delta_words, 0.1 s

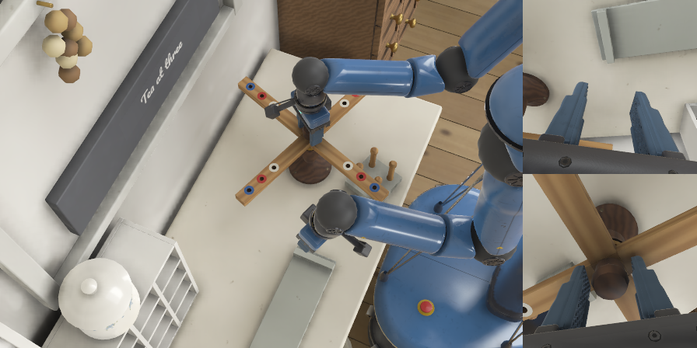R 27 1405 831, 0 100 0, -47 0 88, 45. L 26 1381 557, -18 97 17, -71 0 -70, 46. Base. Camera 2239, -5 89 46, 100 6 0

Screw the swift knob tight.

R up 1 ccw 6 L right 0 B500500500
